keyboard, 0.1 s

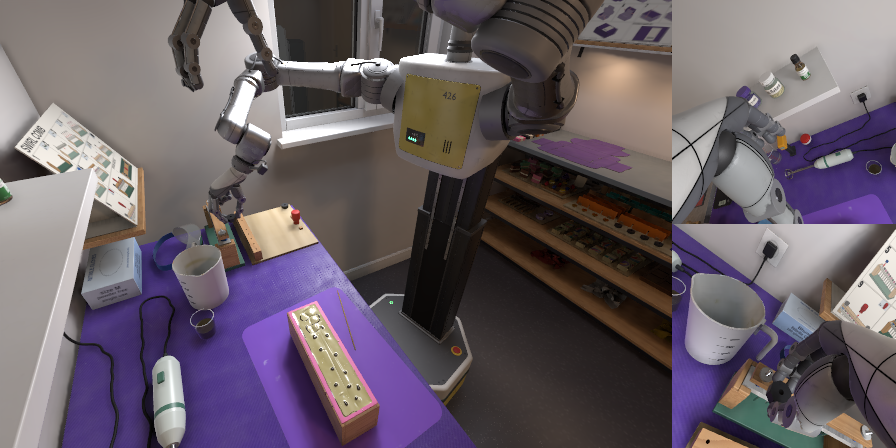R -317 519 777, 1 100 1, -91 1 -40, 19, tips 16 34 134, 26 71 135, 6 68 134, -11 47 60. L -150 81 493, 0 100 0, 74 0 67, 104, tips 9 10 133, 25 -112 135, 6 -113 135, -11 -113 131. Base. Camera 687, -1 58 82, 100 1 0

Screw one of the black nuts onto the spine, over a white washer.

R> a11 r3 s4 q1 x15
